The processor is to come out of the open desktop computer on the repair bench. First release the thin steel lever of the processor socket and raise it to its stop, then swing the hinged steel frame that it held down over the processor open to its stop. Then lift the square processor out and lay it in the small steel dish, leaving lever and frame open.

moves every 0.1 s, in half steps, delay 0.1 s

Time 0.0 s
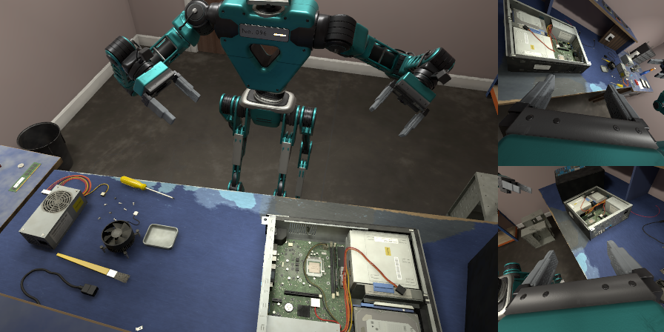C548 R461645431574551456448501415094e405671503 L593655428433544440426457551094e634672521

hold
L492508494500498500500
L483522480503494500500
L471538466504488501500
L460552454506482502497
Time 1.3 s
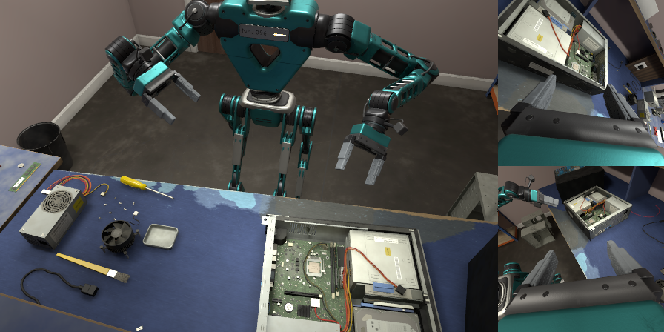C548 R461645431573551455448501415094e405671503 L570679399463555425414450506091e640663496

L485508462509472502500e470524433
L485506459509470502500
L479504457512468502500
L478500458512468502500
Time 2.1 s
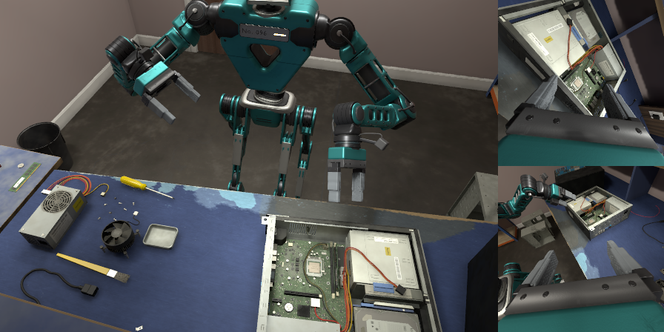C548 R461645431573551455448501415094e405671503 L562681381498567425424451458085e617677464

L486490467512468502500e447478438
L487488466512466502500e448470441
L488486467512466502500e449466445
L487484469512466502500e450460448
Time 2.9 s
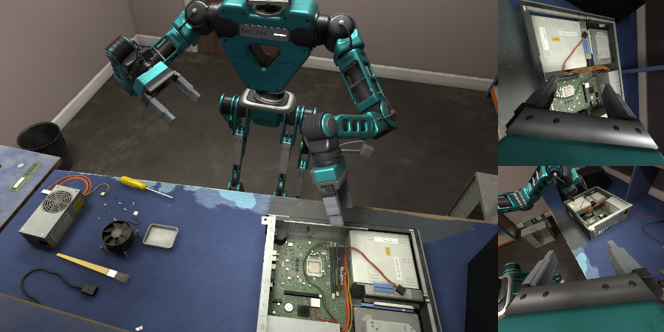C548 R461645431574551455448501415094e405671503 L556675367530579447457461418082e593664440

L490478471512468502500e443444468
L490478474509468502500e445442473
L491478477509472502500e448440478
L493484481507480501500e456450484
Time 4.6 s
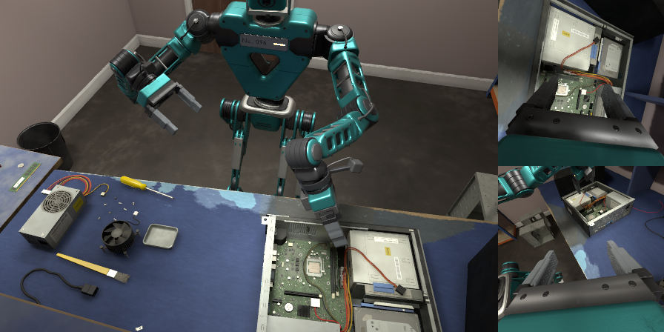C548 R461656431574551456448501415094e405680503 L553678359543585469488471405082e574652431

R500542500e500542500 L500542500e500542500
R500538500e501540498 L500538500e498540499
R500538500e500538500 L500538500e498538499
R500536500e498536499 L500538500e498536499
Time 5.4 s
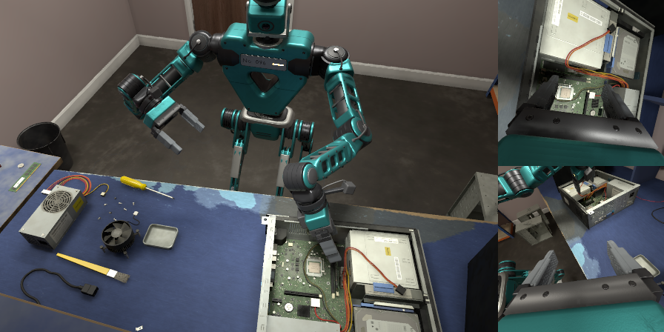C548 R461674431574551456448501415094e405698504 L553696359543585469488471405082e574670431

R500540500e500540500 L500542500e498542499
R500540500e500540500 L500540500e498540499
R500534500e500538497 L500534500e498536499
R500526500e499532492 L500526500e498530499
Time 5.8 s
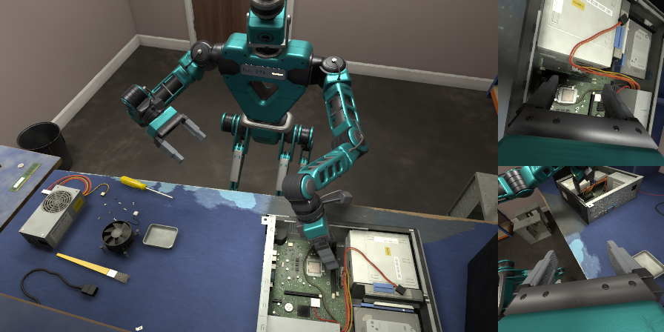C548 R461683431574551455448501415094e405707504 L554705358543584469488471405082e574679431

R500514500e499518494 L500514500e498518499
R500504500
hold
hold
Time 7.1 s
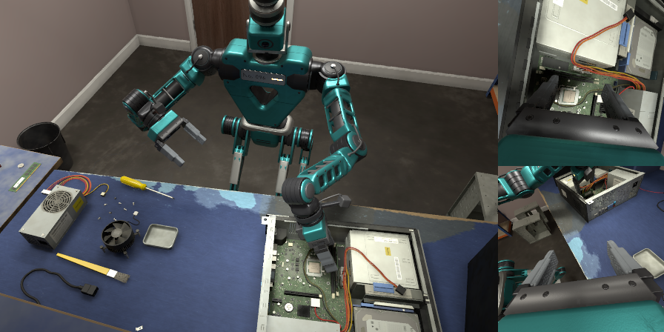C548 R461685431574551456448501415094e404711503 L554708358543584469488471405082e574683431

L501518496500500500460e506496499
L501516496500500500460e507496501
L503514497500500500460e504496498
L500518497500500500460e503500500
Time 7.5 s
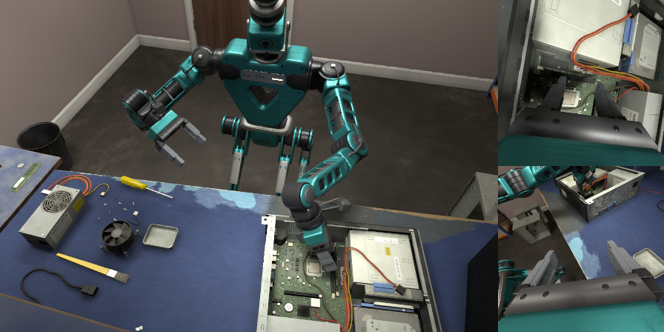C548 R461685431574551455448501415094e405711503 L554711358543584469489471405051e574683431

L501516496500500500467e504498501
L503516497e504500501
L503516497e503500500
L501516496e500500500
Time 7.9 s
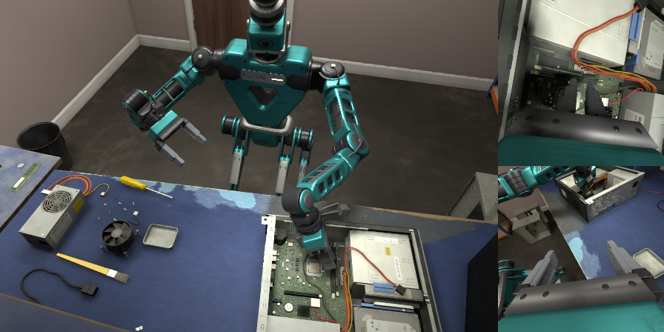C548 R461685431574551455448501415094e404711503 L554715357544584469488471405015e575683431

L501516496e500500500
L501516496e503498500
L503514497e504500501
L504514495e503498500
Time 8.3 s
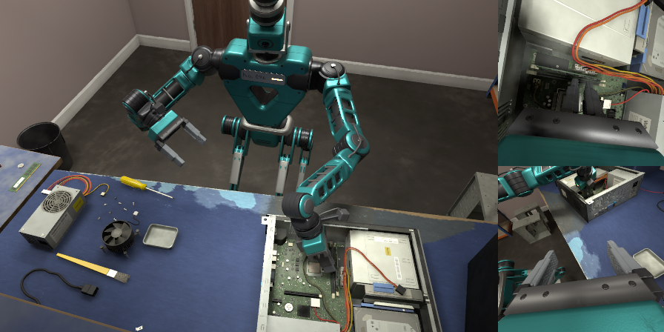C548 R461686431574551455448501415094e405711503 L555719356544584469488471405013e575683431

L502514494e500496500
L502512494e498494499
L500512497e502498501
L501512498e502502501
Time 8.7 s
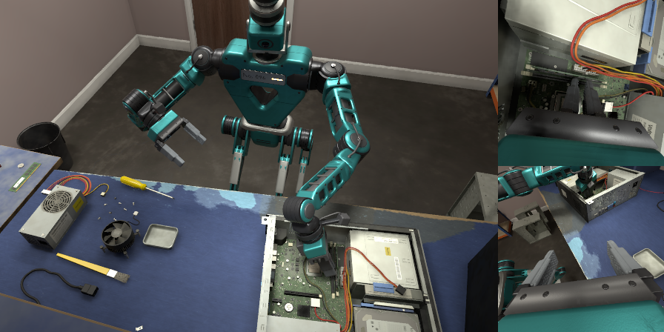C548 R461685431574551456448501415094e404711503 L555721355544584469488471405013e575682431

L503512497
L500508497
L498504499
hold
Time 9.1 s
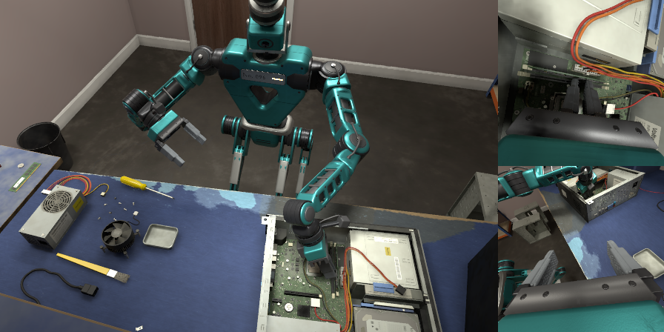C548 R461685431574551455448501415094e405711503 L555723354544584469488471405013e575683431

L498502499500500500487
hold
hold
hold
hold
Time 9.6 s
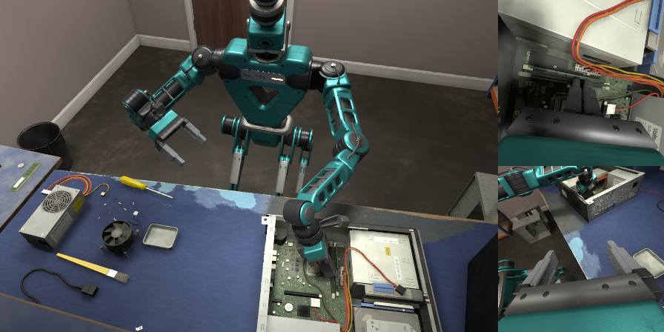C548 R461685431574551455448501415094e405711503 L556723355544584469489471405008e575683431

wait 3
L498494496
L498488496
L498482493
L499476492
L498472490
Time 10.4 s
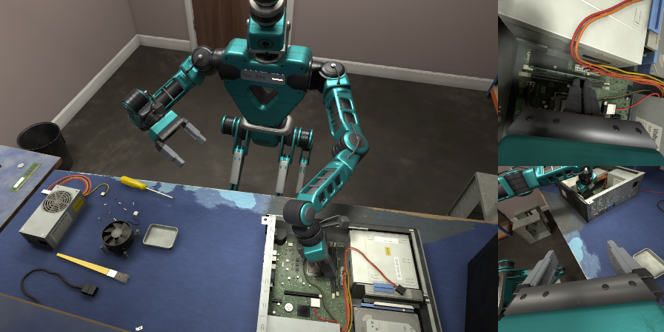C548 R461686431574551456448501415094e405711503 L556723355544585471489473404008e574682430

L498468490
L498466493
L498470496
L498478499
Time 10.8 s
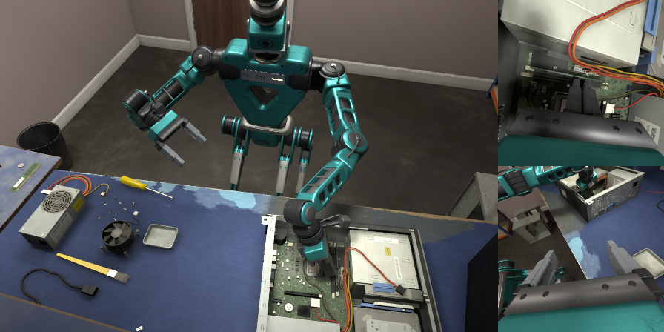C548 R461685431574551456448501415094e405711503 L556721355544585472489474404008e574681430

L499486502494502501510
L498490499496502502507
L498494499
R500500500 L498494499
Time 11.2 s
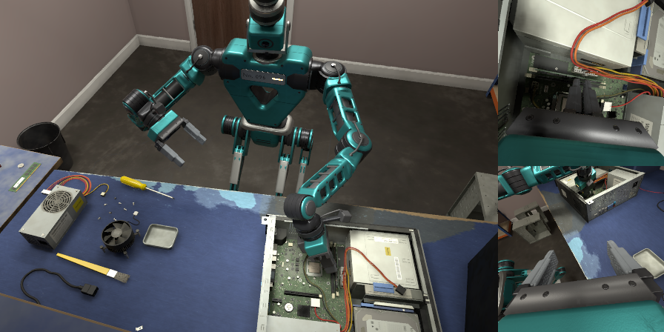C548 R461685431574551456448501415094e405711503 L556719356544585469488472405008e576681430

hold
L502508501
L500514503
L501508506
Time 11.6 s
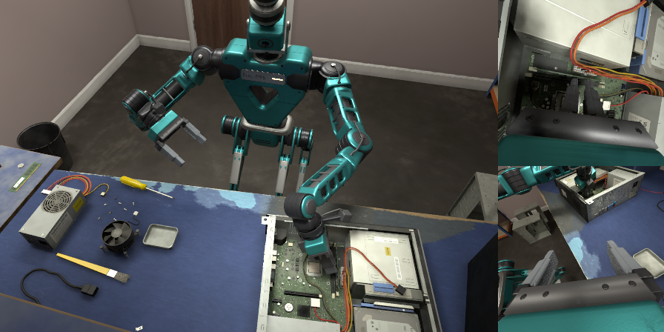C548 R461685431574551456448501415094e405711503 L555719356543585468488471405015e577681431

L501498508503500500500
L502490510506500499500
L501486511508500499500
L503484515511500499500
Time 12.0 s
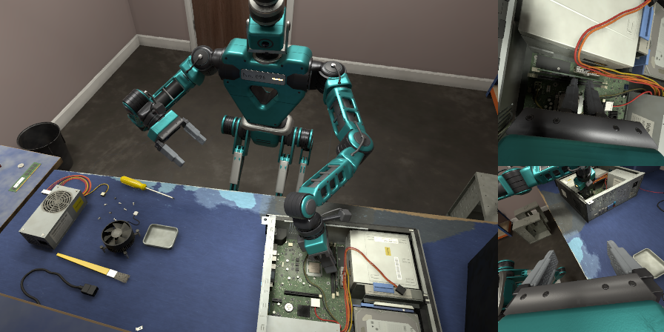C548 R461685431574551456448501415094e405711503 L556719357543585470488472405015e578681431

L502484520513500500500
L502484523516500503500
L504486524517500504500
L502488525519502503500
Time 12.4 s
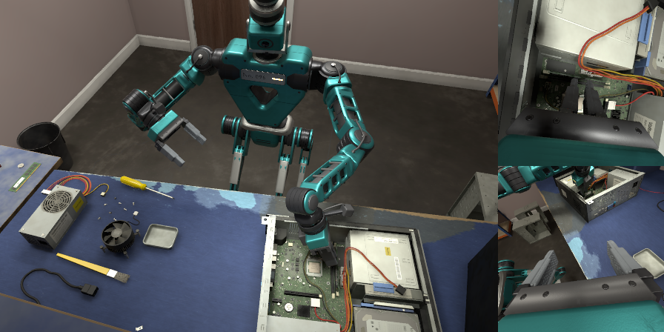C548 R461685431574551456448501415094e405711503 L556715361542588477488481403015e577679430

L504490527517502501500e504484498
L503492528516500500500e504484498
L504496527514498499500e503490500
L502500523511500499500e506490499
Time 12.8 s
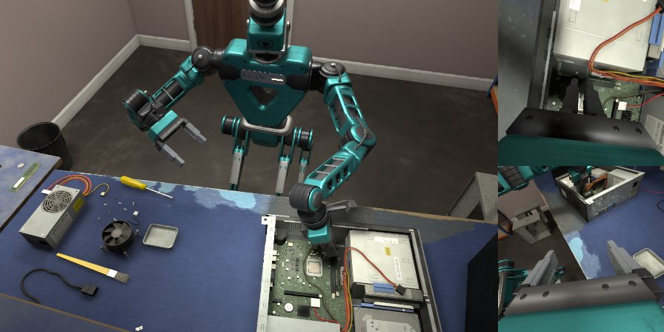C548 R461685431574551456448501415094e405711503 L557713366541590489487493401015e578676430

L503502518508500499500e507494501
L503502513506500499500e507494501
L502502510
hold
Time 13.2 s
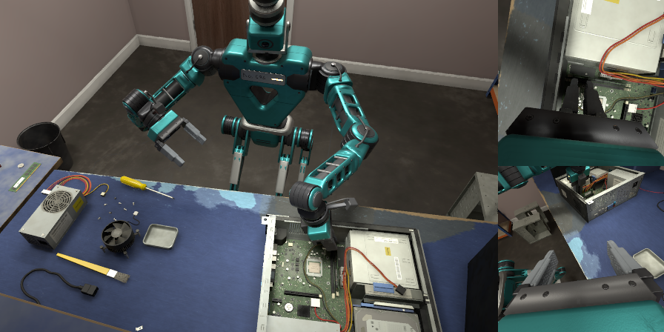C548 R461685431574551456448501415094e405711503 L557713370542591495487500401015e580674430

hold
hold
L498486499501502498500e496484499
Re499496502 L497472495501506498504e493468499
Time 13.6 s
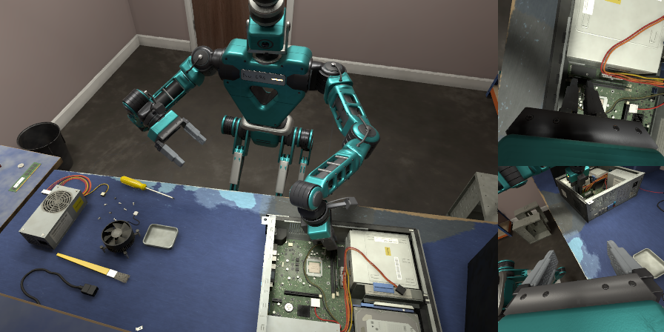C548 R461685431574551456448501415094e405711503 L557713371542591494487500401015e580674430

L492474491502516501500e499466502
L493488486502524501510e503478503
L493494484502532501500e510488503
L492498485502536501505
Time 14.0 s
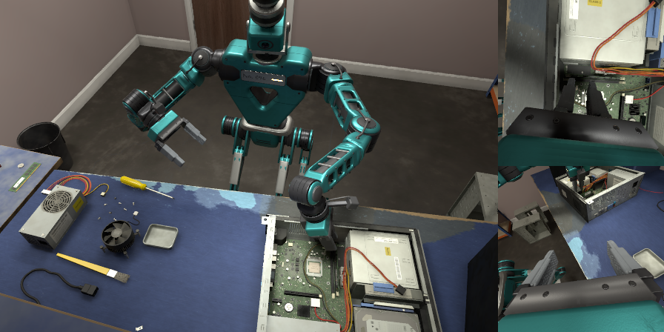C548 R461686431574551456448501415094e404711503 L556709368541591490474501404025e580668431

L492500485500538500500
L491504482500538500506
L490500484502536501500
L490498487502536501505
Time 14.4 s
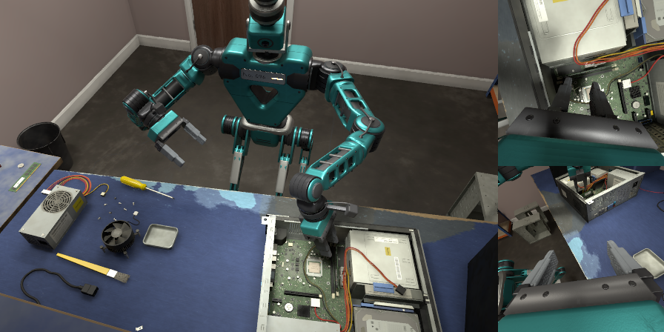C548 R461685431574551455448501415094e404710503 L554709365536591479447501415036e583668431

L490500484500538503500
L490502484500538503506
L489504485502536501500
L489506485500536500500
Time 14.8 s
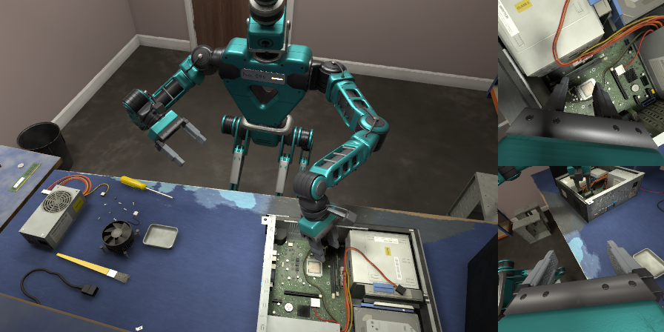C548 R461685431574551456448501415094e404710503 L552709362527592471425501433047e586668431

L490506487500538500500
L490508487502538501500
L489510485502536501500
L490512487502536501503
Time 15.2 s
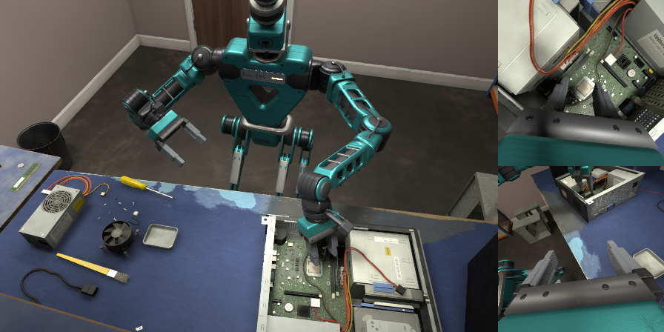C548 R461685431574551455448501415094e404710503 L549710359518592465410502457047e588669432

L490512487500536503500
L487514487500538503500
L487516487500538500500
L490518487500536500500
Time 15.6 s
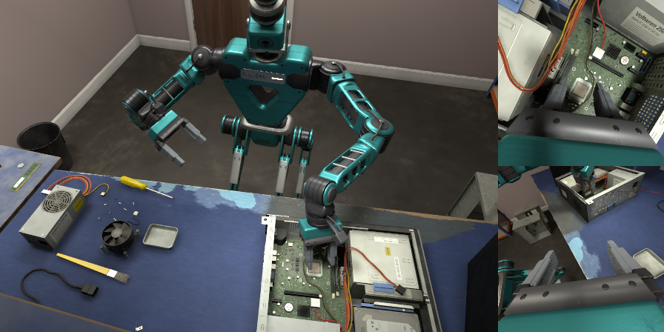C548 R461685431574551455448501415094e404710503 L547713356506592463401501485050e590671432

L492520488502532501500
L492522491502530501500
L492524491500522500500
L496526492500512500500
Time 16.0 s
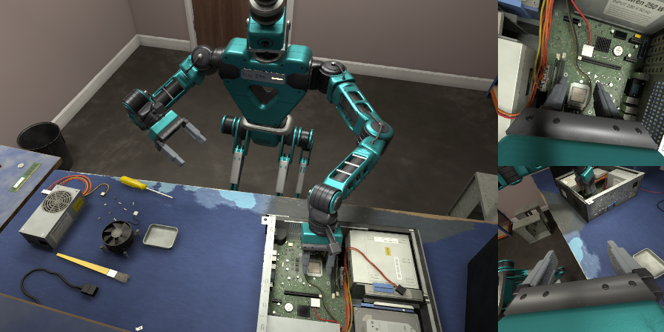C548 R461685431574551455448501415094e404710503 L545718353497593463400500509050e590673432

L497528495
L498526496499502502500
L500516497
L501504498500500500500
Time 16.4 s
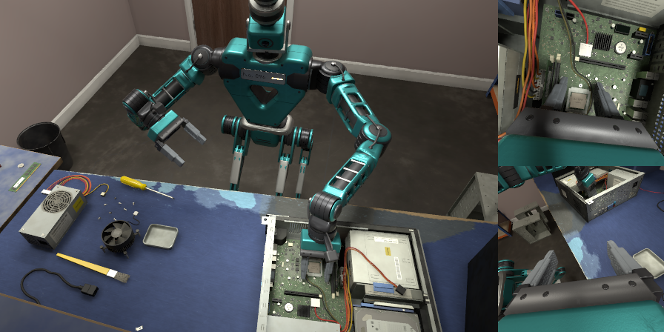C548 R461685431574551456448501415094e404710503 L544724352495593463401500512050e590676432

hold
L497498500500500500494
hold
L500500500
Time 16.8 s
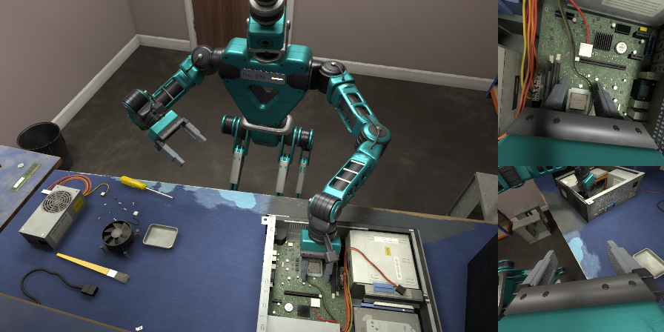C548 R461685431574551456448501415094e404710503 L544724352495593463401500512049e589676432

L500500500500500500494
hold
L500500500500500500494
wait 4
L500496500
L500492500
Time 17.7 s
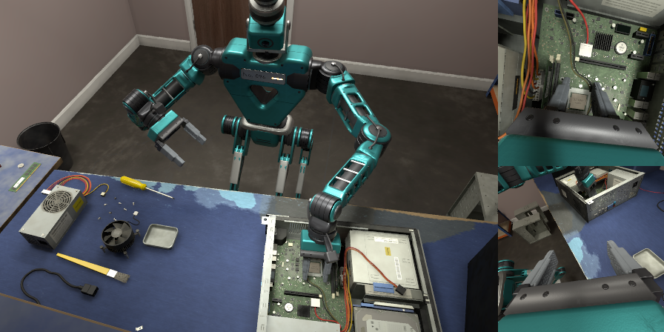C548 R461685431574551456448501415094e404710503 L544724352495593463401500512042e589676432

L500486503
L500482503
L501478508
L501476511
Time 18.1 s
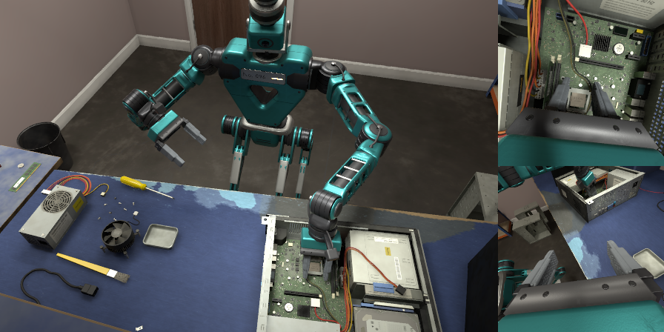C548 R461685431574551456448501415094e404710503 L544721352495593463401500512042e590675432

L501476514
L503476518500500500494
L503484515
L502494507
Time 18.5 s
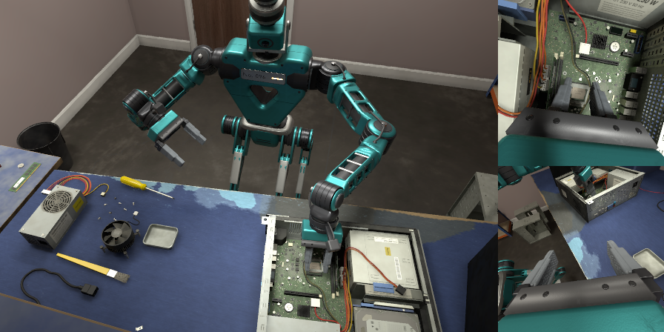C548 R461685431574551456448501415094e404710503 L545716355495593463401500512036e593673433

hold
L500500500500500500494
hold
L500500500500500500494
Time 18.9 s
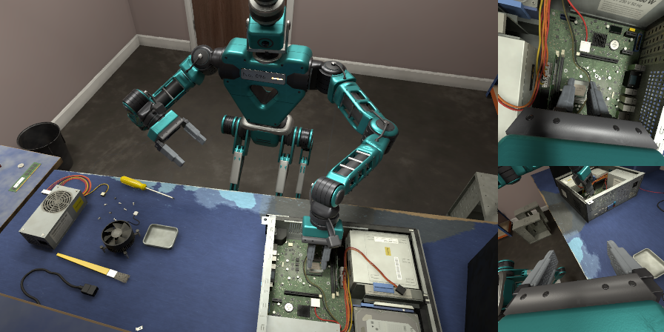C548 R461685431574551456448501415094e404710503 L545715356495593462401500512024e594673433

hold
L500500500500500500494
hold
L500500500500500500496
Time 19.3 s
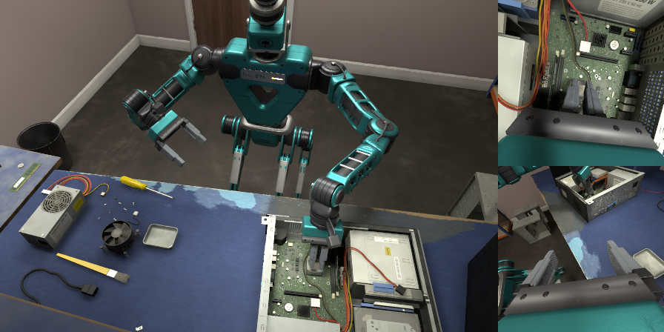C548 R461685431574551456448501415094e404710503 L545715356495593462401500512012e594672433

hold
L500500500500500500497
L500500500500500500540
L500500500500500500540
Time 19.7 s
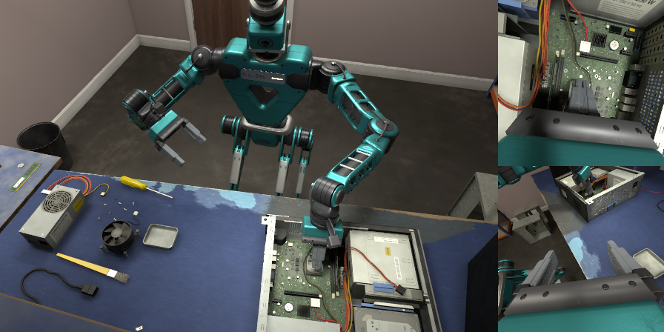C548 R461685431574551456448501415094e404710503 L545715356495593462401500512000e594672433

L500500500500500500540
L500500500500500500540
hold
hold
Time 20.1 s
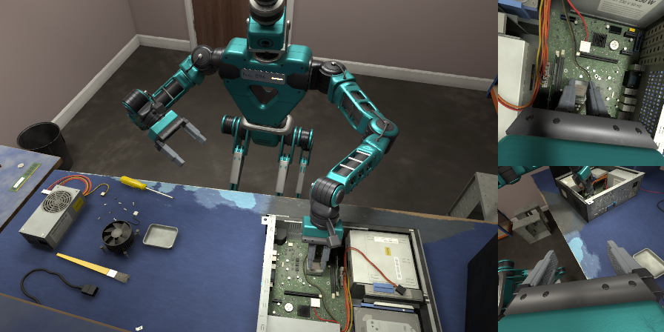C548 R461685431574551456448501415094e404710503 L545715356495593462401500512027e594672433

hold
hold
L500506497
L499518489
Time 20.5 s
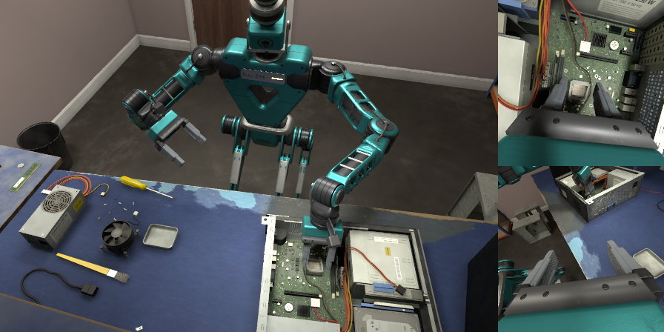C548 R461685431574551456448501415094e404710503 L545715356495593462401500512049e594672433

L497526485
L497524485
L499516489
L499508494
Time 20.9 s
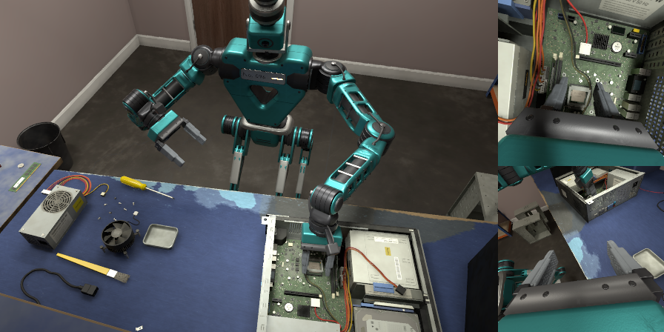C548 R461685431574551456448501415094e404710503 L545719353495593463401500512049e591674433

hold
hold
L500500500501500498493
hold
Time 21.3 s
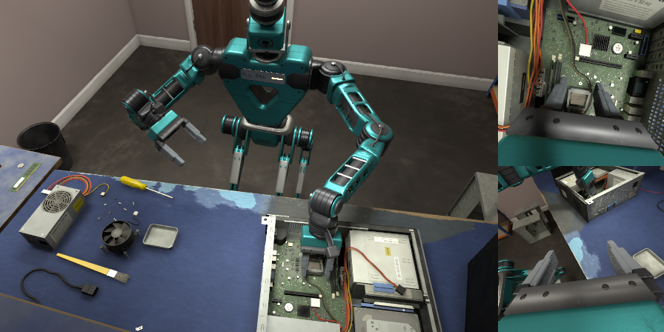C548 R461685431574551455448501415094e404710503 L545720353495593463401500512049e591675432

hold
L502500501499500502493
hold
L500500500
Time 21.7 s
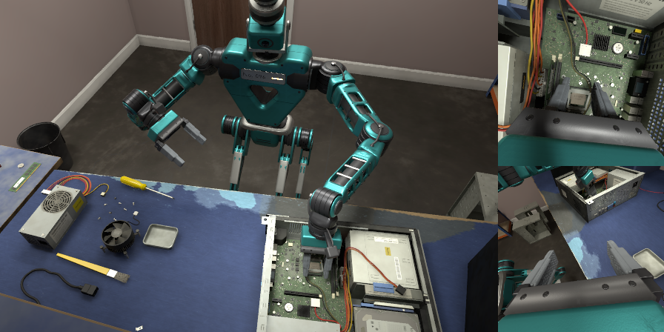C548 R461685431574551456448501415094e404710503 L544720353495593462401500512042e590675432

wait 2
L500496503
L502492504
L502486507
L501484511
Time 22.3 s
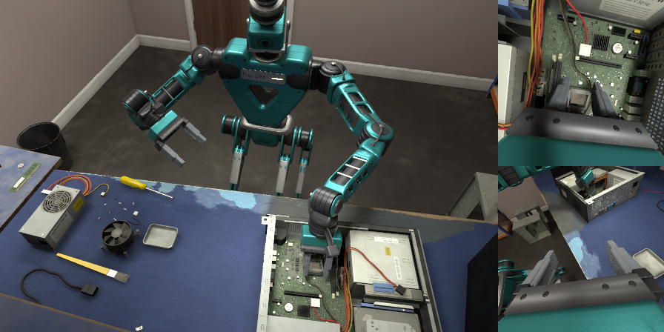C548 R461685431574551456448501415094e404710503 L545720353495592462401500512042e591674433

L501482514
L503482518
L503484521
L502486523
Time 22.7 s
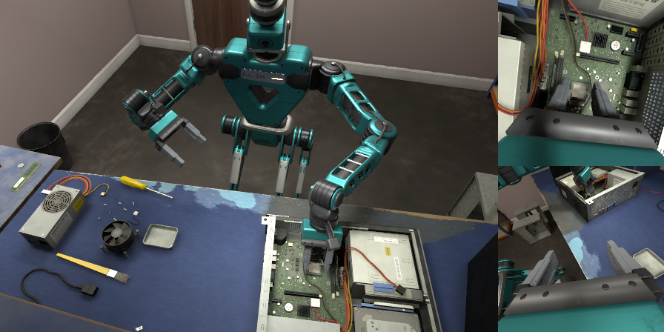C548 R461685431574551456448501415094e404710503 L545716356496592462401500512042e594673433

L504490524
L504492524
L504494524
L504498524
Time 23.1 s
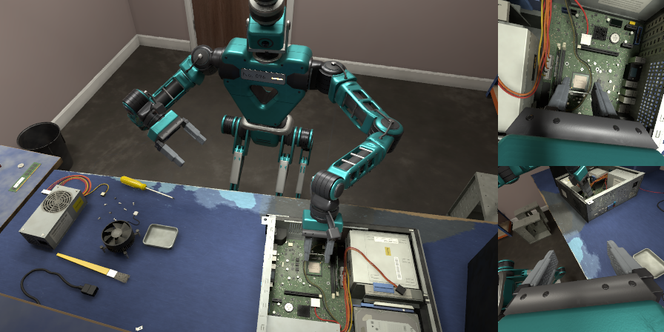C548 R461685431574551456448501415094e404710503 L545714361495592462401500512042e598672435

L503500521
L503500515
L501500511
L501500508
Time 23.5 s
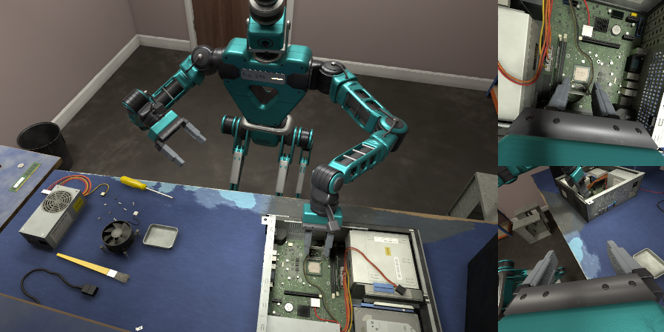C548 R461685431574551456448501415094e404710503 L546714365495592462401500513042e602673436

L502500507
L502500507503500500500
hold
hold
L502500504503500500505
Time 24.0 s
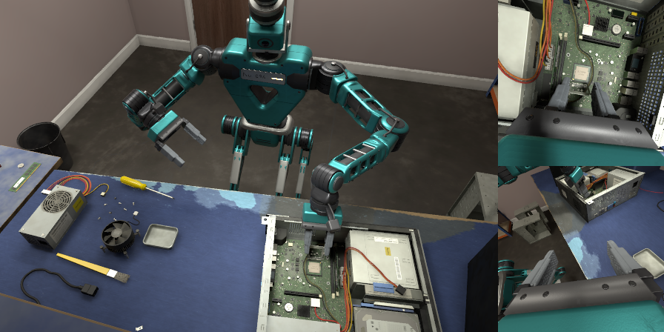C548 R461686430574551456448501415094e404710503 L546714366495592462401500512042e602673436

L500500503503500500510
L500500503503500500506
L498500499
L498496490
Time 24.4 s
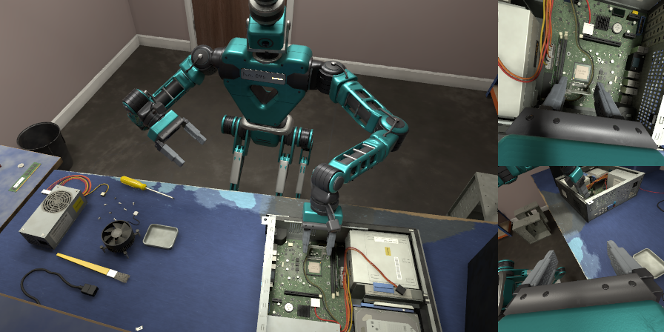C548 R461685431574551455448501415094e404710503 L546714366495593463401500512051e602673436

L497494482500500500496
L496504473
L496520471500500500497
L498530475
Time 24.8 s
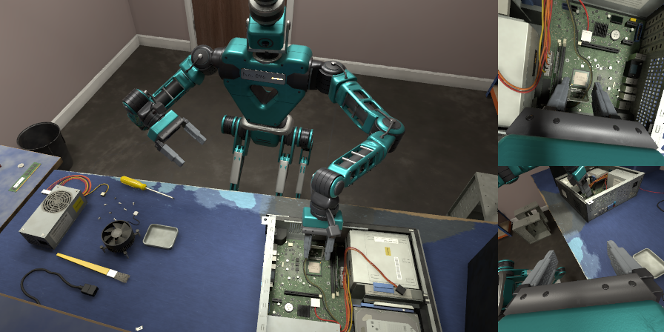C548 R461685431574551455448501415094e404710503 L546714361495593463401500512041e599673435

L497532482
L499528486
L499526492
L499520494
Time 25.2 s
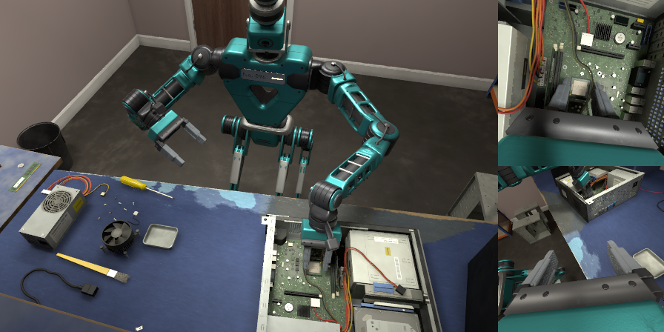C548 R461685431574551455448501415094e404710503 L545721357495593463401500512041e595675434

L501514496500500500497
L500508497
hold
hold
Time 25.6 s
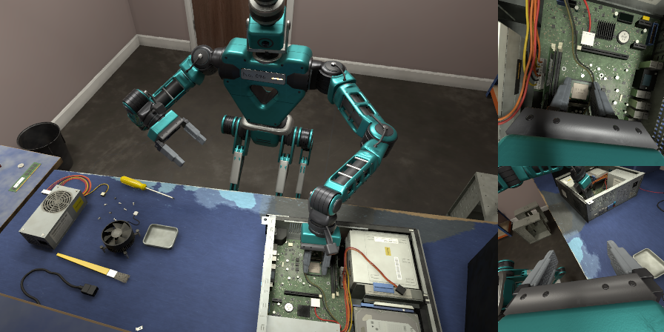C548 R461685431574551455448501415094e404710503 L545724357495593463401500512038e594677434

L500500500500500500495
hold
L500500500500500500495
hold
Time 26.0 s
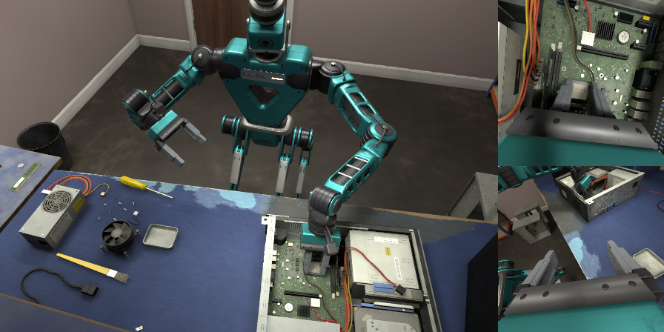C548 R461685431574551456448501415094e404710503 L545724357495593463401500512029e594677434

L500500500500500500495
hold
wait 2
L500490500
L500478500
